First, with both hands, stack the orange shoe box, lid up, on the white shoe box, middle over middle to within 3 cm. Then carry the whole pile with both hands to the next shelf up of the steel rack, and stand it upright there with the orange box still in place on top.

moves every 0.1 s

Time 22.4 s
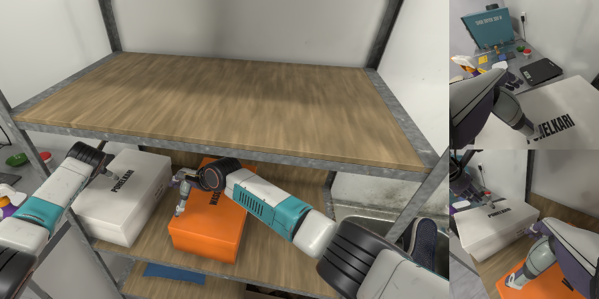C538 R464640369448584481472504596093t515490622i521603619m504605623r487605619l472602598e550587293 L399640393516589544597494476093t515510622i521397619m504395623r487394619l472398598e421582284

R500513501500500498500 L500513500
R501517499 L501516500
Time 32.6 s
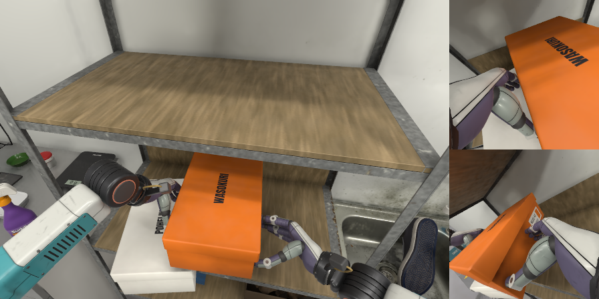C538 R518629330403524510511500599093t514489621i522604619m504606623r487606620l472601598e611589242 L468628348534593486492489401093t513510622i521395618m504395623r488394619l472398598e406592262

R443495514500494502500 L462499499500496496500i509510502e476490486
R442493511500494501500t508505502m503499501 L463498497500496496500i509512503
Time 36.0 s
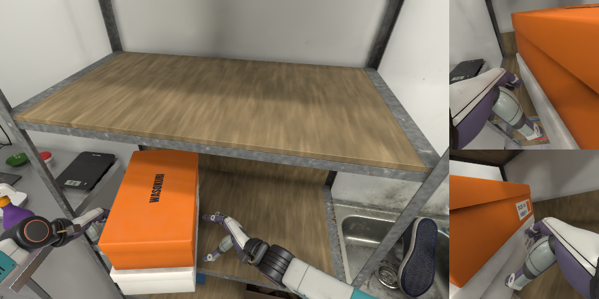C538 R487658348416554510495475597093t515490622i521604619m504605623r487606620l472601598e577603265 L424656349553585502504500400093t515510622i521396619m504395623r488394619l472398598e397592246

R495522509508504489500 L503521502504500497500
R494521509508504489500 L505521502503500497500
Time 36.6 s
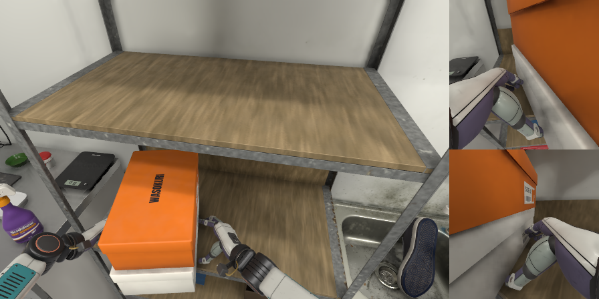C538 R483669353428565523496463593093t515490622i521604619m504605623r487606620l472601598e559609261 L428667350557582507504505400093t515510622i521396619m504395623r488394619l472398598e406598248

R490500499 L510500500
R490499499500501500500 L511499499
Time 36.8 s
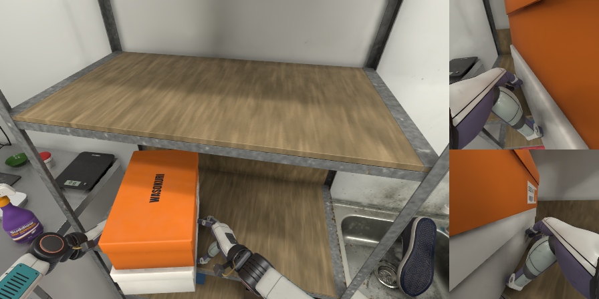C538 R481669353428566523496463593093t513490622i520604619m504605623r487606620l472601598e557609262 L429667351557582507505506400093t513510622i519396619m504395623r488394619l472398598e407599249

R489499499 L511500500
R489499499 L509501500500501499500i503501501
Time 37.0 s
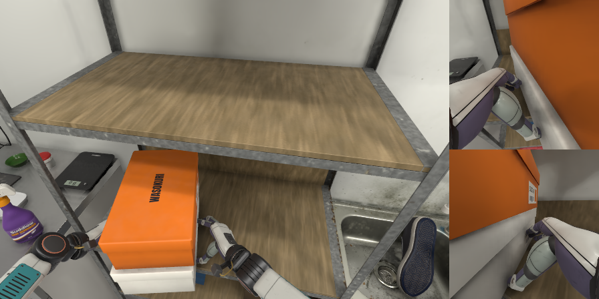C538 R481669353429566524497463593093t510490621i518604618m504605623r487606620l472601598e556609261 L430667351556582508506506400093t511510622i517395618m504395623r488394619l472398598e407599248

Rt505500501 Lt505500500
R492500499t507500501 Lt506499500i506502501
Rt508500501i504498501 Lt507499500i507502501
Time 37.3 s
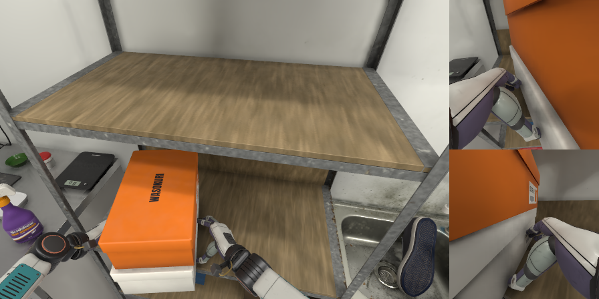C538 R480669354429566524497463593093t510490622i518604618m504605623r487606620l472601598e556610261 L430667351557582508506506400093t511510621i517395618m504395623r488394619l472398598e407599248

R492498499t509500501 L508499499t508499500
R493492499t510500501i505498501 L508494499t509499501i508503502
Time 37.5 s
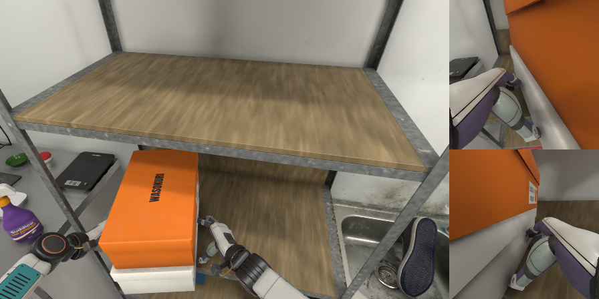C538 R481669353429566524497463593093t510490622i518604618m504605623r487606620l472601598e556610261 L430667351557582508506505400093t511510621i517394618m504395623r488394619l472398598e406599248

R493486499t511500501 L508488500t510500501i506504502
R492483498t512500501i506498501 L508486499i507504502
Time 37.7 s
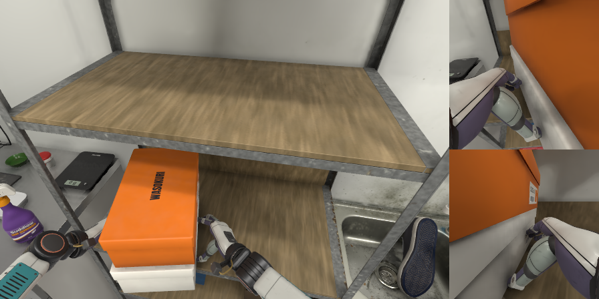C538 R481667353429566524497463593093t510490622i518604619m504605623r487606620l472601598e558610260 L430664351557582508506505400093t512510621i518395618m504395623r488394619l472398598e405598247

R492486498t512500500 L508488498t510499501i507504502
R491491498t513501500i507498501 L509494499t510498501
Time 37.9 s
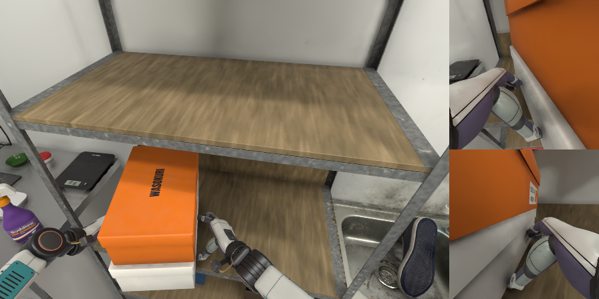C538 R481665354429566524497463593093t512489622i518603619m504605623r487606620l472601598e559610260 L430661351556582508505506400093t513511621i518396619m504395623r488394619l472398598e403597246

Rt513501500 Li508503501e499499501
Ri508498501 Lt510497501
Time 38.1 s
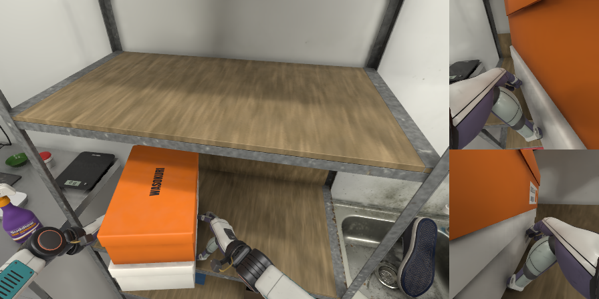C538 R481664353429567524497463593093t512489621i519604619m504605623r487606620l472601598e559610259 L430661351556582508506505400093t513511621i518396619m504395623r488394619l472398598e403597246

Rt514501501i508498501 Lt511497501i509503501
R491495498t514502501i508498501
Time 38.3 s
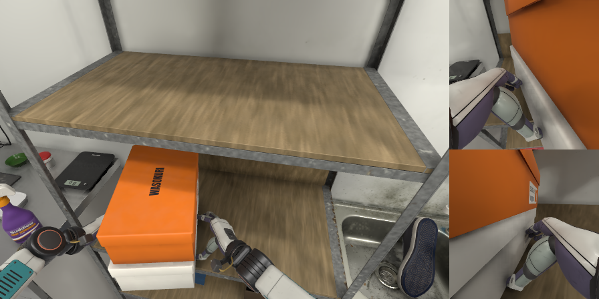C538 R481664353429567524497463593093t513489622i520604619m504605623r487606620l472601598e559610259 L429661351556582508506505400093t513511621i519396619m504395623r488394619l472398598e402597246

Lt511496501i510504501
R490496498t514502500i508498501 L510500499t511496501i510504502
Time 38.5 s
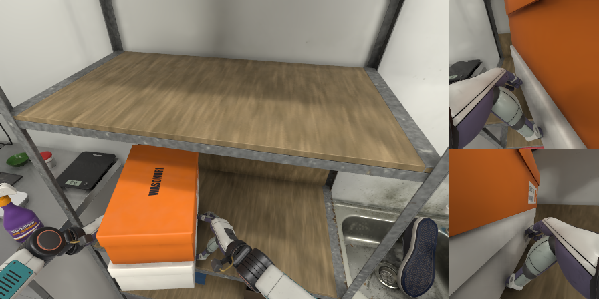C538 R481664354429566524497463593093t514489622i521604619m504605623r487606620l472601598e560610260 L429661351556582508506506400093t514511622i520396618m504395623r488394619l472398598e402597247

R490497499 L511500501t511496501i510505502
Rt514502500i507497501
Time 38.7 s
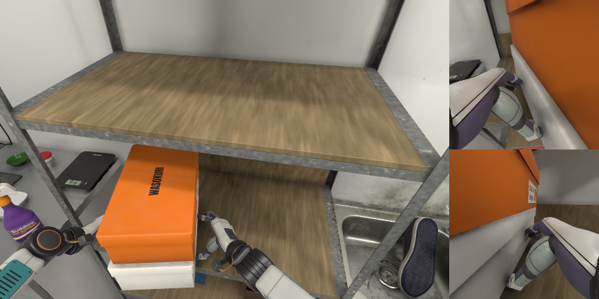C538 R481664354429566525497463593093t514490622i522605619m504605623r487606620l472601598e559610259 L429661351556582508506505400093t514510622i521395618m504395623r488394619l472398598e402596246

R490496498 Li509506502
Lt511496501
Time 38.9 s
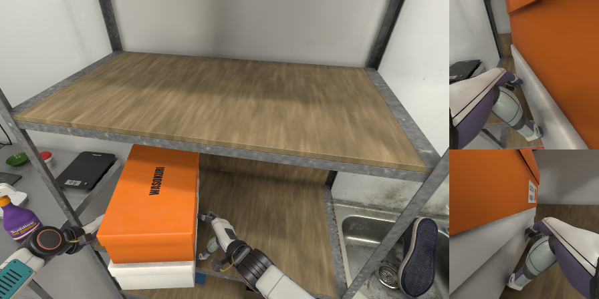C538 R482664354429566525497463593093t514490622i522605618m504605623r487606620l472601598e559610259 L429661351556582508506505400093t515511622i521395618m504395623r488394619l472398598e402596247

Ri506495502
Rt514502501 Li508507502
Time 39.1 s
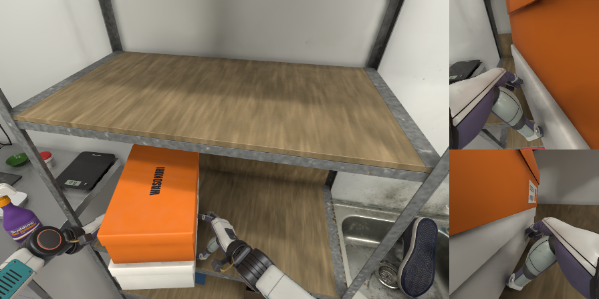C538 R482664354429566525497463593093t514490622i522605618m504605623r487606620l472601598e560610259 L429661351556582508506505400093t515511622i521395619m504395623r488394619l472398598e402596247

R487495495500497501500 L510500495
R485495489500496501500 L508499487500500498500
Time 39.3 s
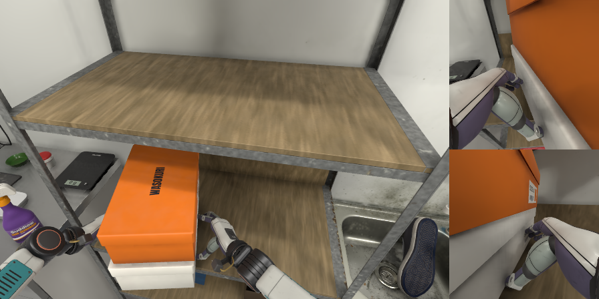C538 R481664353429567524497463593093t515490622i521604619m504605623r487606620l472601598e560610259 L429661350556582508506505400093t515511622i521395619m504395623r488394619l472398598e402596246

R482494482500495502500t514502500 L505499478501499498500t510495501
R479493474500494502500 L502498468501498498500i508507502
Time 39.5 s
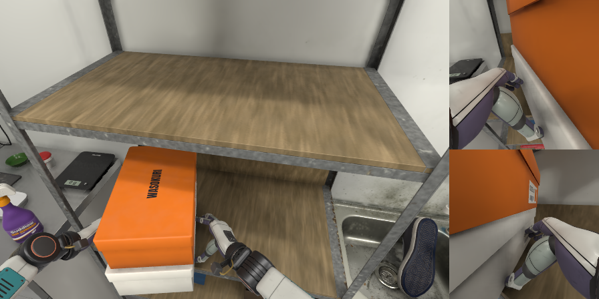C538 R480664350429566522495463593093t515489622i521604619m504605623r487606620l472601598e561610258 L428661346557582509508505400093t515511622i521396619m504395623r488394619l472398598e400596241

R477491469500493502500t514503500i506496501 L500496461500497497500i508508502
R476490467500492502500i506496501 L499493458501496497500i508509502
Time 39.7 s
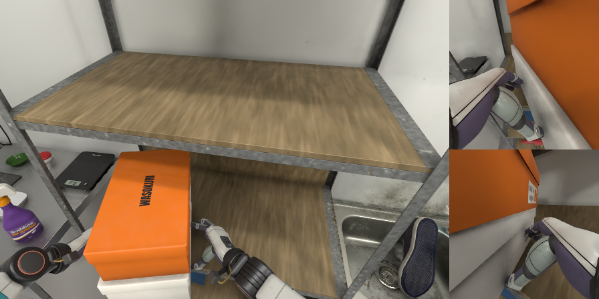C538 R478663344428566520491463592093t515489622i521604619m504605623r487606620l472601598e563611255 L425660338557581511512505401093t515511622i521396618m504395623r488394619l472398598e395595232

R475489466500492502500 L499492457501496497500t510494502i508510503
R475486464500492502500 L499491457500496497500i507513504
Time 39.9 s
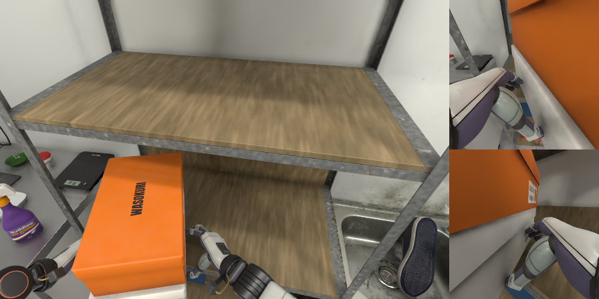C538 R474661338427566517487462592093t515489622i521604618m504605623r487606620l472601598e565611252 L422658329557581514517506402093t515511622i521396618m504395623r488394619l472398598e391592223

R474485465499492502500i506495502 L498490458500496498500i507515504
R473484467499492502500t513504501i506494502 L497488459500496498500t510493501i507514503
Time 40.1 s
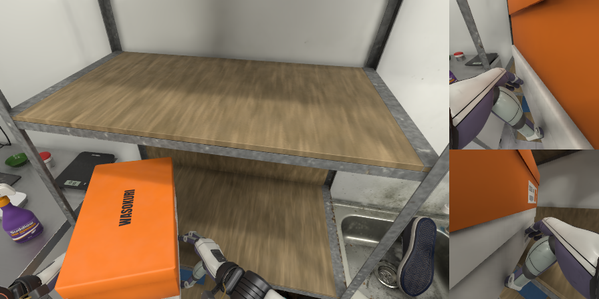C538 R471659331426566513482463591093t515489622i521604619m504605623r487606620l472601598e568611250 L420656320557580517521506402093t515512622i521397619m504395623r488394619l472398598e387587214

R473481467500492502500 L497485459500496498500t510492501
R472479466500492502500i506494502e504499498 L498483460500496498500t509491502i507513503
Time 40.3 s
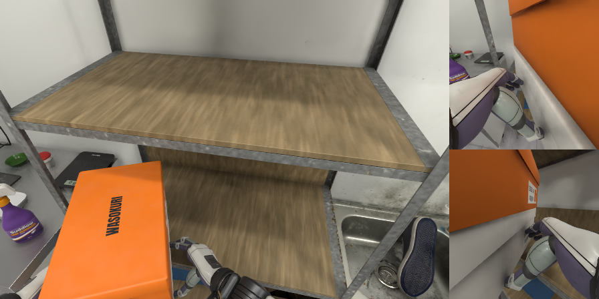C538 R468655324425566509478462590093t515488622i521603619m504605623r487606620l472601598e569611248 L416652311556580520526506404093t516512622i521398619m504395623r488394619l472398598e384581205

R472477467499493502500i506493502 L498481462500497499500t509491502i507514503
R473475468499493502500t513506501i506493502 L498479464500497499500
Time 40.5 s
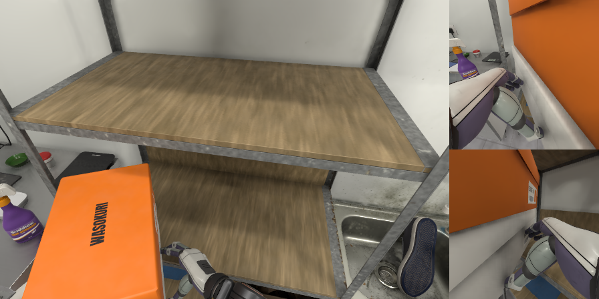C538 R464651318425566506475463589093t515488621i521603619m504605623r487606620l472601598e571611248 L414648303556580522530506405093t515512622i521398619m504395623r488394619l472398598e383575197

R473473469499493502500i506493502 L498476466500497499500t509491502i507513503
R472471469499493502500i506492502 L497473468500497500500
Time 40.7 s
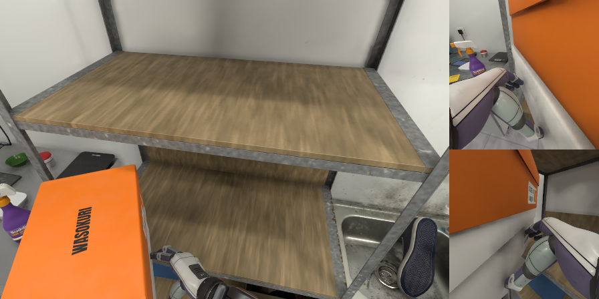C538 R460646313425566503471463588093t515488621i521602619m504605623r487606620l472601598e572611247 L411643295554580524534505406093t515511622i521398619m504395623r488394619l472398598e383570188

R472468470500493502500t514508501i506491502 L497471470500498500500t509490502
R473465472500494502500 L497469473500499500500e508476468
